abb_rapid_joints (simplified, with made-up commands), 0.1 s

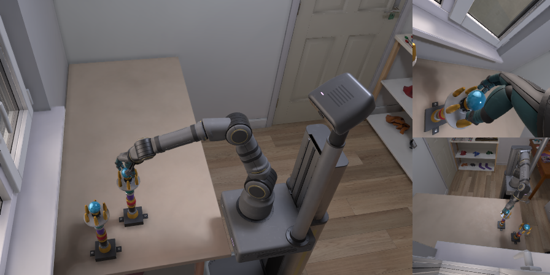R joints 34 19 29 92 -45 51 66, 541 -146 313, -1 0 -100, 62 -79 -1, 50, tips 12 8 104, 21 71 105, 6 71 105. Torso joints 573. Base. Camera 498 840 1453, -18 -69 -70, -98 20 5
MoveAbsJ [34.0,19.1,29.0,92.4,-45.0,50.9,66.3], v10, fine, tool0;
g_MoveTo 50.1;
Set_thumb [12.3,7.9,104.3];
Set_index [20.6,70.7,105.2];
Set_middle [5.6,70.5,105.1];
Set_torso [572.6];
Set_base [0.0,0.0,0.0];

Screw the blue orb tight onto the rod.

MoveAbsJ [59.1,19.1,47.5,97.0,-22.6,34.0,12.3], v1500, fine, tool0;
Set_thumb [12.1,8.6,104.3];
Set_index [20.5,70.9,105.2];
Set_middle [5.8,70.5,105.1];
Set_base [0.0,0.1,0.0];
